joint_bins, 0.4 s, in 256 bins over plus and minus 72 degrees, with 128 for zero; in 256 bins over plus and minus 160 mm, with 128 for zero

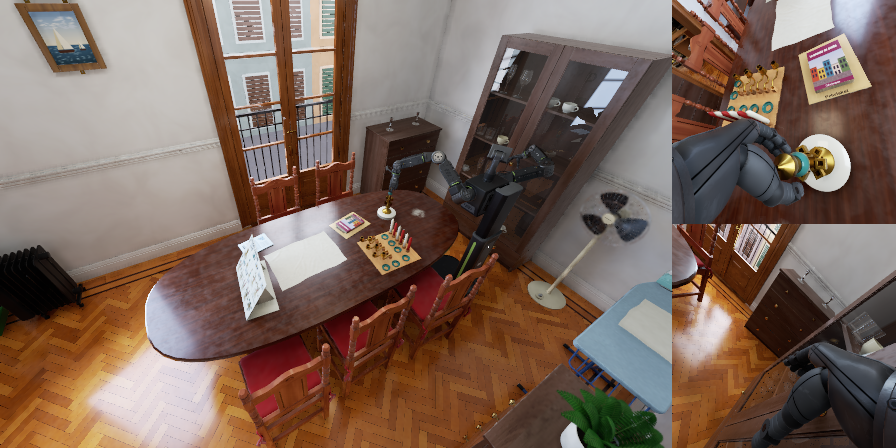R joints 58 134 -67 90 -42 61 133, 215 -645 342, 0 0 -100, 100 0 0, 81, tips 13 -10 103, 18 89 104, 3 90 105, -11 90 102, -24 88 86. L joints 127 -3 141 78 -160 -63 95, 531 411 258, 25 -28 -93, 60 -70 38, 37, tips 12 -14 104, 20 -64 105, 5 -64 105, -8 -34 55, -18 -33 50. Torso joints 705. Base. Camera -795 1778 1497, 63 -41 -66, -52 -85 3

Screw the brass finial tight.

128 128 128 128 128 128 128 255 128 128 128 128 128 128 128 128 128 128 128 128 128 128 128 123 130 125 118 139 110 186 116 128 128 128 128 128 128 128 128 128 128 128 128 128 128 128 128 128 128 128
